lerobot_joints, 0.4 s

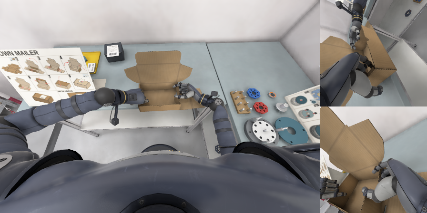R joints -7 14 1 99 93 -55 -2, 454 -106 912, -4 98 -22, 100 5 7, 28, tips 27 22 124, 20 86 126, 6 44 73, -10 40 65, -21 39 59. L joints 42 54 -73 126 43 -44 -21, 413 99 900, 43 2 -90, -7 100 -1, 33, tips 15 -13 125, 15 -81 125, 5 -41 67, -10 -40 66, -22 -39 59. Torso joints 758. Base. Head -2 64. Camera 105 -1 1449, 44 -2 -90, -4 -100 0
{"right_j1.pos": -6.8, "right_j2.pos": 14.0, "right_j3.pos": 1.5, "right_j4.pos": 98.8, "right_j5.pos": 93.2, "right_j6.pos": -54.9, "right_j7.pos": -2.3, "right_grip.pos": 29, "right_thumb_x.pos": 27.1, "right_thumb_y.pos": 21.9, "right_thumb_z.pos": 123.7, "right_index_x.pos": 19.5, "right_index_y.pos": 85.9, "right_index_z.pos": 125.6, "right_middle_x.pos": 6.3, "right_middle_y.pos": 43.8, "right_middle_z.pos": 73.4, "right_ring_x.pos": -9.9, "right_ring_y.pos": 40.5, "right_ring_z.pos": 64.9, "right_little_x.pos": -21.1, "right_little_y.pos": 39.1, "right_little_z.pos": 58.6, "left_j1.pos": 41.7, "left_j2.pos": 54.2, "left_j3.pos": -72.9, "left_j4.pos": 126.2, "left_j5.pos": 42.9, "left_j6.pos": -44.0, "left_j7.pos": -20.7, "left_grip.pos": 34, "left_thumb_x.pos": 15.3, "left_thumb_y.pos": -13.1, "left_thumb_z.pos": 124.7, "left_index_x.pos": 15.0, "left_index_y.pos": -80.6, "left_index_z.pos": 125.2, "left_middle_x.pos": 5.4, "left_middle_y.pos": -41.1, "left_middle_z.pos": 66.6, "left_ring_x.pos": -10.3, "left_ring_y.pos": -39.9, "left_ring_z.pos": 65.9, "left_little_x.pos": -21.6, "left_little_y.pos": -38.8, "left_little_z.pos": 59.3, "t1.pos": 758.3, "forward.pos": 0.0, "left.pos": 0.0, "turn_left.pos": 0.0, "pan.pos": -2.4, "tilt.pos": 64.1}

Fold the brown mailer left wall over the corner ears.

{"right_j1.pos": -6.9, "right_j2.pos": 14.0, "right_j3.pos": 1.5, "right_j4.pos": 97.2, "right_j5.pos": 93.5, "right_j6.pos": -55.6, "right_j7.pos": -2.9, "right_grip.pos": 40, "right_thumb_x.pos": 14.8, "right_thumb_y.pos": 9.6, "right_thumb_z.pos": 124.4, "right_index_x.pos": 15.1, "right_index_y.pos": 84.3, "right_index_z.pos": 125.3, "right_middle_x.pos": 6.3, "right_middle_y.pos": 43.6, "right_middle_z.pos": 72.3, "right_ring_x.pos": -9.9, "right_ring_y.pos": 40.5, "right_ring_z.pos": 65.0, "right_little_x.pos": -20.8, "right_little_y.pos": 39.1, "right_little_z.pos": 58.6, "left_j1.pos": 41.8, "left_j2.pos": 55.0, "left_j3.pos": -72.8, "left_j4.pos": 125.4, "left_j5.pos": 45.5, "left_j6.pos": -42.1, "left_j7.pos": -21.6, "left_grip.pos": 38, "left_thumb_x.pos": 15.4, "left_thumb_y.pos": -13.2, "left_thumb_z.pos": 124.8, "left_index_x.pos": 14.9, "left_index_y.pos": -79.8, "left_index_z.pos": 125.0, "left_middle_x.pos": 5.5, "left_middle_y.pos": -49.3, "left_middle_z.pos": 89.6, "left_ring_x.pos": -10.4, "left_ring_y.pos": -39.9, "left_ring_z.pos": 65.9, "left_little_x.pos": -21.3, "left_little_y.pos": -38.6, "left_little_z.pos": 58.8, "t1.pos": 756.1, "forward.pos": 0.0, "left.pos": 0.0, "turn_left.pos": 0.0, "pan.pos": -2.4, "tilt.pos": 64.1}
